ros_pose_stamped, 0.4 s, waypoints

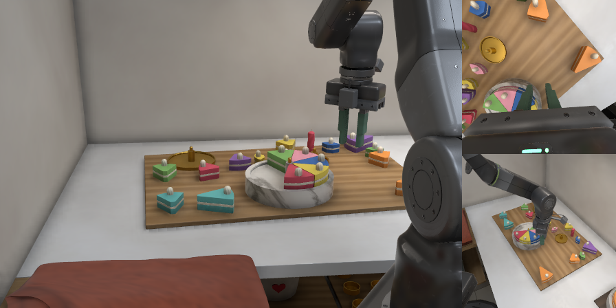R 375 -394 114, 0 0 -100, -100 -3 0, 26. Base. Camera -46 599 462, 56 -76 -34, -80 -59 0
pose: {position: {x: 0.3748, y: -0.3939, z: 0.1138}, orientation: {x: -0.717, y: 0.697, z: 0.000, w: 0.001}}
gripper: {position: 0.0260}
base: {forward: 0.0000, left: 0.0000, turn_left: 0.000}

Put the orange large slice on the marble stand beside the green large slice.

pose: {position: {x: 0.2749, y: -0.4306, z: 0.0974}, orientation: {x: -0.494, y: 0.869, z: 0.001, w: 0.001}}
base: {forward: -0.0001, left: -0.0001, turn_left: 0.000}
